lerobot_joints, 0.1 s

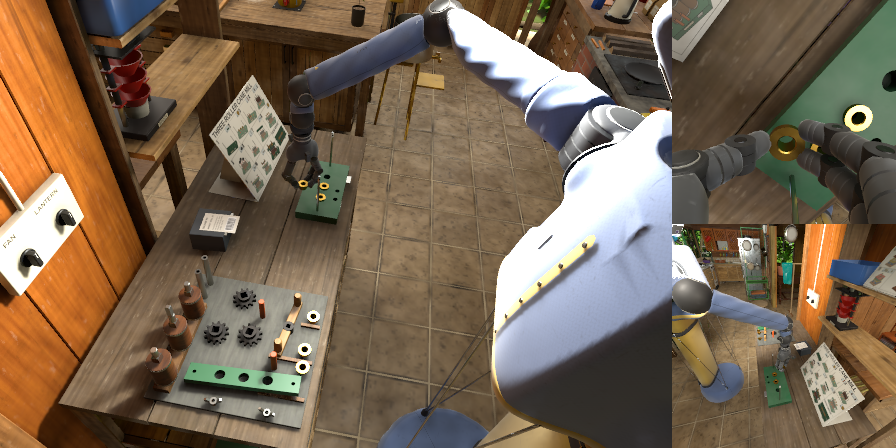R joints 96 51 -125 83 -61 8 -104, 792 -520 105, -3 1 -100, -69 -72 1, 25, tips 0 -24 176, 15 22 177, -15 24 178. Torso joints 904. Base. Camera 396 560 1116, 16 -67 -73, -95 -31 7
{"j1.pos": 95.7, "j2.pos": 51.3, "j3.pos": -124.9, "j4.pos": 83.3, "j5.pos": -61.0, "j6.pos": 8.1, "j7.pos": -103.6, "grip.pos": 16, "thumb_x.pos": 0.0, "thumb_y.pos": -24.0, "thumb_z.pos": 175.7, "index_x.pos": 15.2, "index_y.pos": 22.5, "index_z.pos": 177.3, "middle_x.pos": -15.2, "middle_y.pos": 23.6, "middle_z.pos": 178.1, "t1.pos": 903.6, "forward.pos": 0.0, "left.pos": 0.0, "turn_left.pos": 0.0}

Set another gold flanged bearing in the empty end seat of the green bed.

{"j1.pos": 94.7, "j2.pos": 55.0, "j3.pos": -123.4, "j4.pos": 81.4, "j5.pos": -62.2, "j6.pos": 7.7, "j7.pos": -108.8, "grip.pos": 6, "thumb_x.pos": 0.0, "thumb_y.pos": -4.4, "thumb_z.pos": 168.0, "index_x.pos": 15.2, "index_y.pos": 8.5, "index_z.pos": 172.3, "middle_x.pos": -15.2, "middle_y.pos": 6.8, "middle_z.pos": 172.1, "t1.pos": 901.6, "forward.pos": 0.0, "left.pos": 0.0, "turn_left.pos": 0.0}
